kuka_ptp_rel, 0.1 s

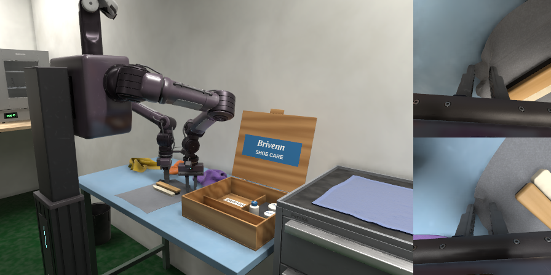R joints 74 31 -108 97 -65 -17 109, 410 -119 13, 0 0 -100, -70 71 0, 22. L joints 72 21 -106 91 -68 -17 114, 408 55 13, 1 0 -100, -71 -71 0, 22. Torso joints 795. Base. Camera -444 -1035 523, 71 68 -21, 69 -72 0

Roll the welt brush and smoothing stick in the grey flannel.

R: PTP_REL {A1 -0.10, A2 -0.10, A3 0.00, A4 0.34, A5 -0.01, A6 -0.35, A7 0.37}
R: GRIP(16.6)
L: PTP_REL {A1 -0.15, A2 -0.06, A3 -0.02, A4 0.26, A5 0.08, A6 -0.26, A7 0.24}
L: GRIP(16.7)
